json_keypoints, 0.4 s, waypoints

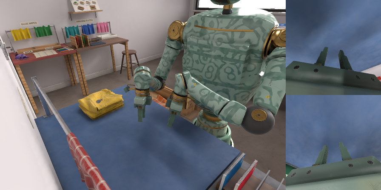R 437 -165 861, 16 8 -98, -82 -54 -17, 35. L 368 -39 863, 25 -10 -96, 81 56 15, 35. Base. Camera 869 353 1376, -57 -66 -50, -74 67 -4
{"right": {"points": [417.6, -174.1, 979.3, 459.4, -150.1, 865.9, 413.7, -180.0, 856.3]}, "left": {"points": [338.3, -26.7, 978.7, 390.3, -23.7, 867.2, 345.6, -54.8, 859.1]}, "base": [0.0, 0.0, 0.000]}

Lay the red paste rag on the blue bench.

{"right": {"points": [416.0, -150.9, 1020.0, 491.1, -139.4, 923.1, 444.1, -158.1, 900.3]}, "left": {"points": [390.2, 45.3, 1021.9, 465.1, 45.3, 923.7, 415.8, 22.7, 903.2]}}
